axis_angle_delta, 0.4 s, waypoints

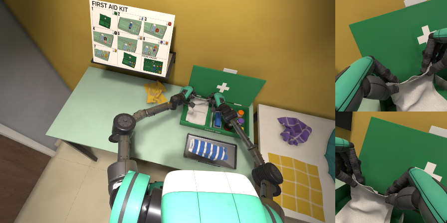R 711 -47 114, 35 45 -82, 90 8 43, 0, tips 13 41 125, 22 51 126, 4 51 126, -13 47 122, -27 49 110. L 712 51 117, 36 -45 -82, -89 8 -44, 0, tips 16 -36 126, 27 -48 125, 5 -52 128, -12 -46 122, -28 -49 110. Base. Camera 53 121 1019, 48 7 -87, 23 -97 5

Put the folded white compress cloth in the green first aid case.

right position: -7.5 -0.3 -1.3; rotation: 0.00 -1.00 -0.03 8.5; thumb: 0.3 1.6 -0.6; index: -0.2 -1.0 -0.4; middle: 0.0 -0.6 -0.3; ring: 0.0 0.0 0.0; little: 0.0 0.0 0.0
left position: -7.6 -0.2 -1.4; rotation: -0.02 -1.00 0.03 8.2; thumb: 0.2 -3.2 -1.4; index: -0.8 1.3 -0.6; middle: 0.0 1.2 -0.6; ring: 0.0 0.0 0.0; little: 0.0 0.0 0.0
